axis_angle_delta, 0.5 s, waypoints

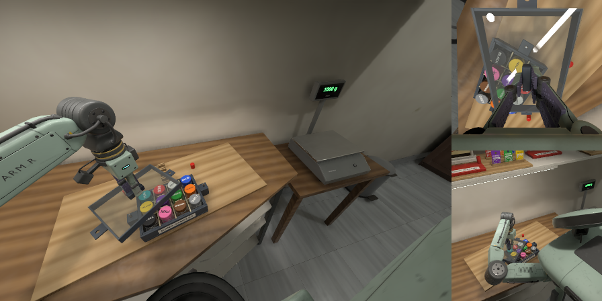R 608 90 961, 0 0 -100, 86 52 0, 16. Base. Camera 232 -38 1349, 69 -34 -64, -44 -90 0

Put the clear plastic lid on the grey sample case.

position: -1.5 -6.2 -0.3; rotation: -0.02 0.01 -1.00 20.6; gripper: 0.0
